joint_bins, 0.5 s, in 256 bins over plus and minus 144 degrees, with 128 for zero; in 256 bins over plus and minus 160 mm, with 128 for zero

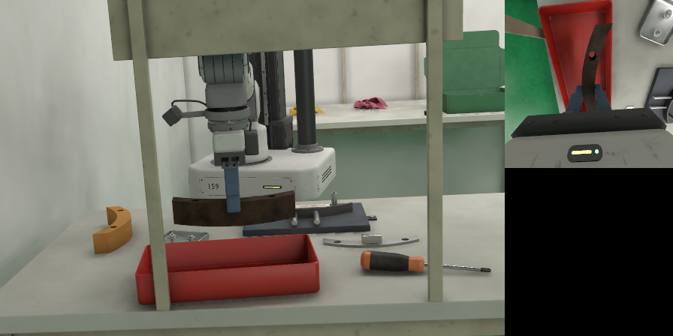R joints -17 58 43 0 80 -91, 750 215 983, -4 -1 -100, -95 -31 4, 23. Torso joints 498. Camera 1737 568 1255, -93 -30 -21, -29 95 -6

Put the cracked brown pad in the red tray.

128 131 126 128 127 127 50 128
